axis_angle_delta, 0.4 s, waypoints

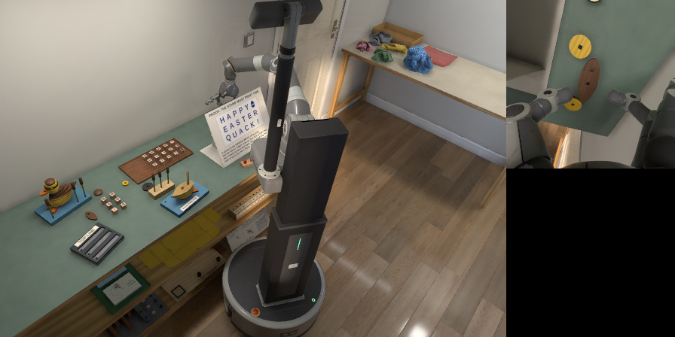R 766 137 919, 2 2 -100, 62 78 3, 55, tips 0 -40 163, 30 123 158, 0 38 166, -30 122 159. Base. Camera -1124 596 2202, 70 -24 -67, -26 -96 8

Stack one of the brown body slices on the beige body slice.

position: -0.4 1.7 -4.0; rotation: 0.00 -0.01 -1.00 14.8; gripper: 5.5; thumb: 0.0 0.0 0.0; index: 0.0 0.1 -0.1; middle: 0.0 0.0 0.0; ring: 0.0 0.2 -0.2
base: 0.0 0.0 0.0
